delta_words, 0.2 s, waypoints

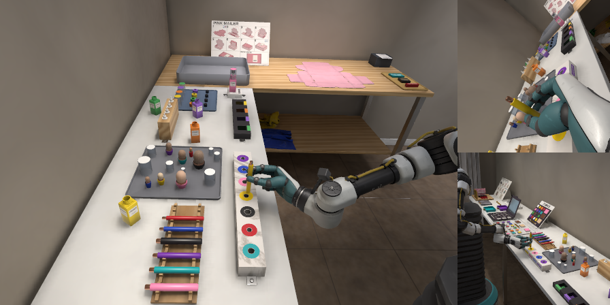R 81 503 609, -100 0 6, 6 3 100, 9, tips 15 35 124, 24 58 126, 6 60 125, -10 42 56, -22 41 51. Base. Camera 620, 2 57 82, 100 -3 0

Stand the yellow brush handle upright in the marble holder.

R left 2 away 1 tipaway 0 close 9t501510497i499495498m500496499r500500500l501498501 B500500500
